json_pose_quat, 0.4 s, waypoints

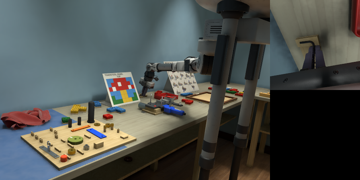R 909 -278 19, 25 2 -97, -96 -8 -25, 5. Base. Camera -254 925 397, 71 -68 -20, -68 -73 7
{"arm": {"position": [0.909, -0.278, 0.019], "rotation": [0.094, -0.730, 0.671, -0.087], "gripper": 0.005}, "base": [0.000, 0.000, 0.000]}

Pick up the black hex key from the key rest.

{"arm": {"position": [0.909, -0.278, 0.053], "gripper": 0.000}}
